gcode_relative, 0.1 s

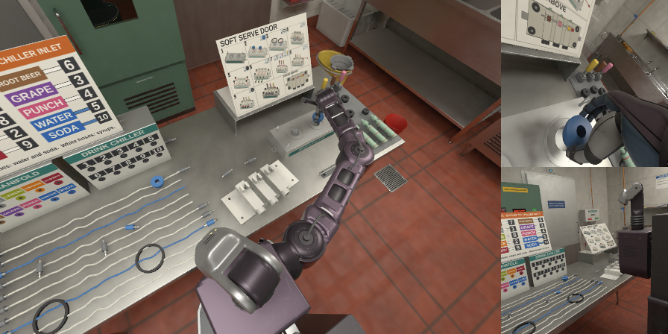R 487 -633 929, 0 1 -100, 50 -86 -1, 44, tips 13 12 105, 20 67 105, 5 68 105, -9 35 47, -19 36 43. Base. Camera 29 27 1703, 42 -30 -86, -52 -85 4

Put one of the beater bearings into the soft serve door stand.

G91 G1 X0.1 Y0.1 Z-2.1 A0.0 B0.0 C0.0 S28.6
